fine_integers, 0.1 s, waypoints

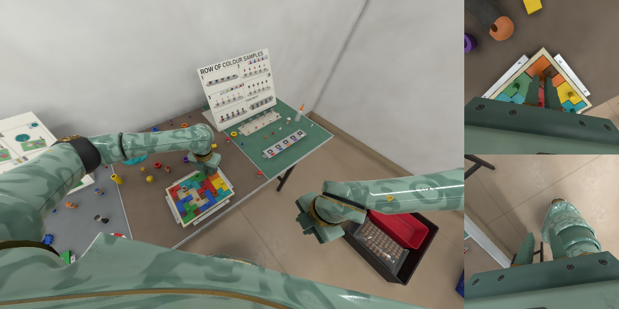R 281 -180 78, 0 -1 -100, -86 -50 0, 28. L 430 169 30, 0 -2 -100, -16 -99 2, 11. Base. Camera 132 14 584, 59 11 -80, 19 -98 0
28096,-18006,7841,27178,-15638,127,2783,42973,16893,3036,31149,-2528,-57,1093,0,0,0

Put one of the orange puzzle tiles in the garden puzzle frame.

28137,-18034,7839,27104,-15643,190,2783,42987,16884,2989,31219,-2438,-119,2093,6,-11,1
